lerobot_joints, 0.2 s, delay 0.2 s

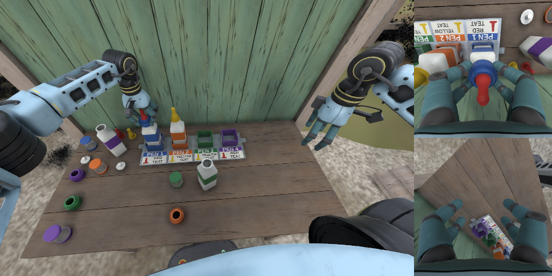R joints -33 78 48 123 -90 107 69, 345 -411 240, 0 1 -100, -73 68 0, 67, tips 19 -42 131, 19 42 131, -19 42 131, -19 -42 131. L joints 90 15 -93 53 -88 88 116, 601 111 176, 0 0 -100, 20 98 0, 32, tips 19 23 130, 19 -25 131, -19 -24 130, -19 25 131. Torso joints 701. Base. Camera 126 -20 614, 60 -14 -79, -24 -97 0
{"right_j1.pos": -32.7, "right_j2.pos": 78.2, "right_j3.pos": 48.0, "right_j4.pos": 123.1, "right_j5.pos": -90.3, "right_j6.pos": 107.3, "right_j7.pos": 68.6, "right_grip.pos": 60, "right_thumb_x.pos": 18.6, "right_thumb_y.pos": -41.8, "right_thumb_z.pos": 131.0, "right_index_x.pos": 18.6, "right_index_y.pos": 41.8, "right_index_z.pos": 131.1, "right_middle_x.pos": -18.6, "right_middle_y.pos": 41.8, "right_middle_z.pos": 131.1, "right_ring_x.pos": -18.6, "right_ring_y.pos": -41.9, "right_ring_z.pos": 131.0, "left_j1.pos": 90.3, "left_j2.pos": 14.7, "left_j3.pos": -93.1, "left_j4.pos": 52.8, "left_j5.pos": -87.8, "left_j6.pos": 87.6, "left_j7.pos": 116.5, "left_grip.pos": 29, "left_thumb_x.pos": 18.9, "left_thumb_y.pos": 23.4, "left_thumb_z.pos": 130.3, "left_index_x.pos": 18.6, "left_index_y.pos": -25.0, "left_index_z.pos": 130.6, "left_middle_x.pos": -18.6, "left_middle_y.pos": -24.0, "left_middle_z.pos": 130.3, "left_ring_x.pos": -18.6, "left_ring_y.pos": 24.6, "left_ring_z.pos": 130.6, "t1.pos": 701.1, "forward.pos": 0.0, "left.pos": 0.0, "turn_left.pos": 0.0}

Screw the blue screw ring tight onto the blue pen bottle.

{"right_j1.pos": -32.7, "right_j2.pos": 78.2, "right_j3.pos": 48.0, "right_j4.pos": 123.1, "right_j5.pos": -90.3, "right_j6.pos": 107.4, "right_j7.pos": 68.6, "right_grip.pos": 61, "right_thumb_x.pos": 18.6, "right_thumb_y.pos": -42.5, "right_thumb_z.pos": 131.1, "right_index_x.pos": 18.6, "right_index_y.pos": 42.2, "right_index_z.pos": 131.1, "right_middle_x.pos": -18.6, "right_middle_y.pos": 42.2, "right_middle_z.pos": 131.1, "right_ring_x.pos": -18.6, "right_ring_y.pos": -42.2, "right_ring_z.pos": 131.0, "left_j1.pos": 89.9, "left_j2.pos": 15.0, "left_j3.pos": -92.4, "left_j4.pos": 53.3, "left_j5.pos": -88.4, "left_j6.pos": 87.8, "left_j7.pos": 56.7, "left_grip.pos": 15, "left_thumb_x.pos": 18.9, "left_thumb_y.pos": 16.3, "left_thumb_z.pos": 128.3, "left_index_x.pos": 18.6, "left_index_y.pos": -11.8, "left_index_z.pos": 127.6, "left_middle_x.pos": -18.6, "left_middle_y.pos": -12.9, "left_middle_z.pos": 127.3, "left_ring_x.pos": -18.6, "left_ring_y.pos": 12.6, "left_ring_z.pos": 127.6, "t1.pos": 701.1, "forward.pos": 0.0, "left.pos": 0.1, "turn_left.pos": 0.0}
